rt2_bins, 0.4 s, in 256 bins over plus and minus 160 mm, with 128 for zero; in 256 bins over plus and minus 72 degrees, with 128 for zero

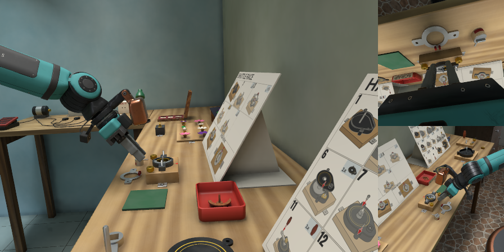R 475 390 63, 58 19 -79, -31 95 0, 25. Camera 776 -276 284, -23 95 -20, 97 22 -5

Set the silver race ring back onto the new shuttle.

0 127 128 120 127 128 126 198
